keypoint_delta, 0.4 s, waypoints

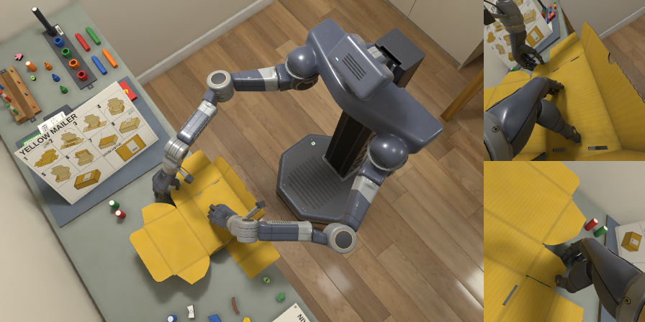R -345 1469 415, 12 99 -5, -80 7 -60, 35, tips 15 24 124, 21 72 125, 4 74 125, -13 72 121, -28 74 109. L -131 1478 313, -2 100 1, 76 2 -64, 96, tips 15 13 123, 21 -106 124, 4 -107 124, -13 -107 122, -27 -101 104. Base. Camera 2372, -5 94 34, 100 5 0

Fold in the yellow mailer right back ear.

R520491532498500465504493472t500505500i500497500m500498500r500496500l500496500 L498509501507496498507502498t500499500i500501500m500501502r500501500l499498498 B500500500
